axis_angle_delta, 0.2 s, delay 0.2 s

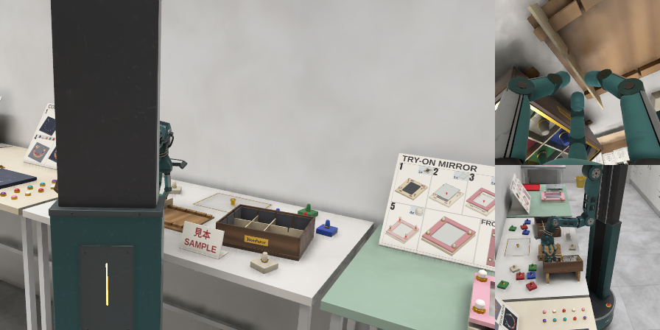R 380 -61 55, -11 9 -99, -99 8 12, 23, tips 0 -20 152, 17 10 153, -17 10 152. Base. Camera -1128 -170 538, 97 -13 -23, -12 -99 6

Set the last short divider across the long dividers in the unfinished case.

position: 0.0 0.0 -1.5; gripper: 1.1; thumb: 0.0 0.7 0.0; index: -0.5 -0.3 -0.1; middle: 0.4 -0.2 0.0
